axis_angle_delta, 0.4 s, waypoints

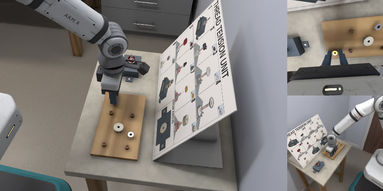R 458 267 32, 0 0 -100, 10 -100 0, 24. Camera 630 -259 718, -10 62 -78, 98 21 5

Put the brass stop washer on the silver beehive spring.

position: 0.0 0.0 0.1; rotation: 0.77 -0.28 0.58 0.1; gripper: 0.0
